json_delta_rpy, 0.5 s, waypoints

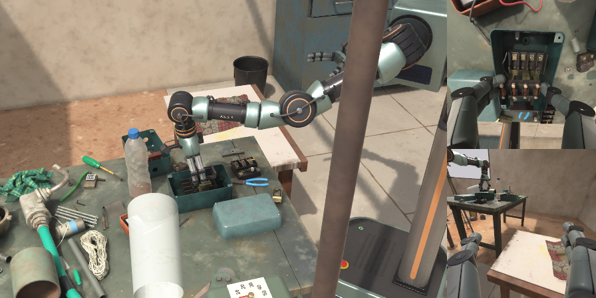R 481 -348 840, 50 87 -7, 86 -48 13, 126, tips 0 -75 146, 12 74 147, -12 74 147. L 533 565 870, -10 -10 -99, 72 -70 0, 58, tips 0 38 145, 12 -33 146, -12 -41 147. Camera -163 1614 1842, 41 -71 -58, -87 -49 0

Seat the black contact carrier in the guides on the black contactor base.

{"right": {"position": {"x": 0.3, "y": 0.6, "z": 0.3}, "rotation": {"roll": 0.0, "pitch": -0.1, "yaw": 0.0}}, "left": {"position": {"x": 2.0, "y": -2.0, "z": -2.4}, "rotation": {"roll": 0.0, "pitch": 0.0, "yaw": 0.2}, "grip": 0.34, "thumb": {"thumb_x": 0.0, "thumb_y": -13.8, "thumb_z": -1.9}, "index": {"index_x": 0.0, "index_y": 3.5, "index_z": -0.2}, "middle": {"middle_x": 0.0, "middle_y": 16.9, "middle_z": -2.6}}}
